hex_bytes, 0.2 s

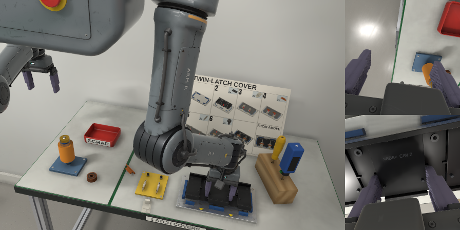R 220 763 669, 0 100 0, 98 0 -18, 70. L -443 566 965, 6 100 -1, 98 -6 -19, 94. Base. Camera 1614, 4 56 83, 100 -8 0

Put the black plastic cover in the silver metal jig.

8007ED8318008008005C7800800800800800800000800800800
